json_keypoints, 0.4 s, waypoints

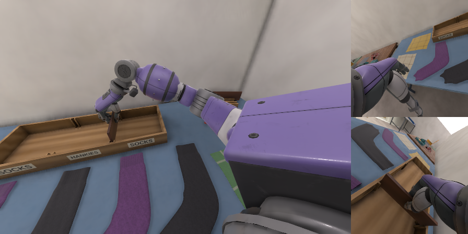R 603 -231 81, 12 -7 -99, 53 85 1, 2, tips 15 38 125, 21 56 126, 5 55 125, -12 53 121. L 393 418 214, 0 0 -100, -100 0 0, 96, tips 15 12 123, 21 -106 124, 4 -106 125, -13 -107 122. Base. Head -55 38. Camera 173 -71 396, 45 -65 -62, -82 -57 0
{"right": {"points": [588.7, -222.8, 200.0, 597.0, -240.1, 81.0, 608.6, -221.3, 81.1], "thumb": [15.1, 38.3, 124.6], "index": [20.7, 55.9, 125.8], "middle": [4.6, 54.9, 125.0], "ring": [-12.1, 53.0, 121.0]}, "left": {"points": [393.1, 417.9, 334.2, 335.0, 417.9, 214.2, 451.0, 417.9, 214.2], "thumb": [15.0, 12.0, 123.1], "index": [21.1, -105.7, 124.2], "middle": [4.0, -106.2, 125.3], "ring": [-12.5, -106.9, 121.5]}, "base": [0.0, 0.0, 0.000], "head": [-0.960, 0.664]}

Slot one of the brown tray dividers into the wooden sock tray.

{"right": {"points": [587.9, -223.0, 189.7, 596.7, -239.6, 70.8, 607.3, -222.5, 70.9], "thumb": [17.5, 68.1, 110.7], "index": [19.6, 35.8, 116.6], "middle": [4.8, 49.9, 122.8], "ring": [-11.8, 50.1, 119.7]}, "left": {"points": [393.0, 417.8, 334.3, 335.0, 417.8, 214.3, 451.0, 417.8, 214.3]}, "base": [-0.1, 0.0, 0.000]}
